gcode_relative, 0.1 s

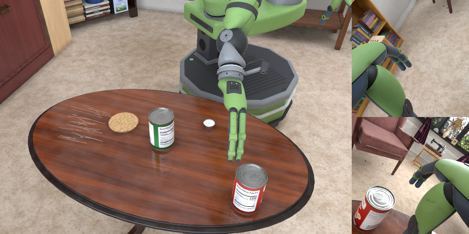R 745 -638 635, 28 -20 -94, 77 -53 34, 118, tips 15 -28 141, 23 111 144, 6 110 144. L 520 -35 700, 0 0 -100, -100 0 0, 118, tips 15 27 141, 23 -110 144, 6 -110 144. Camera 1178 -1036 1197, -67 37 -64, 49 87 0

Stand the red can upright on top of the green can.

T1 G91 G1 X15.0 Y4.6 Z-0.7 A-0.1 B0.0 C0.7 S118.1
